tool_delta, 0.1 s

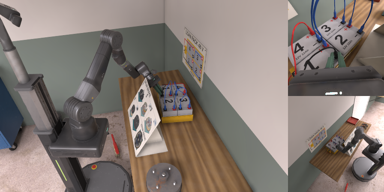R 68 890 1192, 56 69 -46, -63 -1 -78, 11. Base. Camera 1013, -4 61 79, 100 6 0

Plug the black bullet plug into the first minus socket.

R501500502500500500514 B500500500
